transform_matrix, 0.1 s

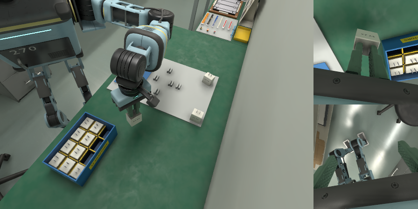R 280 -298 258, 0 0 -100, -26 -97 0, 110. L 570 254 157, 0 0 -100, 19 -98 -1, 13. Base. Camera 908 152 682, -51 29 -81, 43 90 5
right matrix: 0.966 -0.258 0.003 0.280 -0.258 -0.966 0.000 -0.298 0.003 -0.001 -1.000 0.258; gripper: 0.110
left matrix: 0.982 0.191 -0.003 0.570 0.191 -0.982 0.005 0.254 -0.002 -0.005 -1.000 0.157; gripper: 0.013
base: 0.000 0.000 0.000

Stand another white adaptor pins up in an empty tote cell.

right matrix: 0.966 -0.258 0.004 0.280 -0.258 -0.966 0.001 -0.299 0.003 -0.002 -1.000 0.258
left matrix: 0.945 0.326 0.000 0.583 0.326 -0.945 -0.004 0.201 -0.001 0.003 -1.000 0.155; gripper: 0.000
